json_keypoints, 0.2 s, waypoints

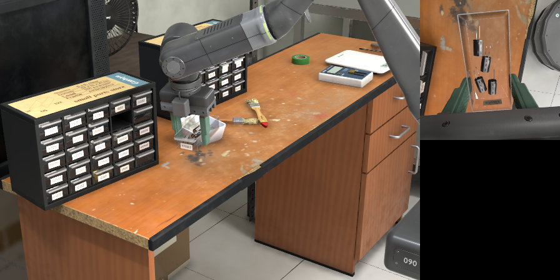R 210 -576 119, -18 -3 -98, -21 98 0, 55. Camera 1337 299 734, -74 -54 -40, -59 81 -1
{"arm": {"points": [231.4, -572.4, 236.7, 218.0, -612.9, 118.5, 202.2, -540.0, 118.8]}}

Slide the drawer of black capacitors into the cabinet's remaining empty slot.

{"arm": {"points": [241.4, -570.9, 239.3, 232.9, -611.1, 121.6, 207.9, -548.1, 121.4]}}
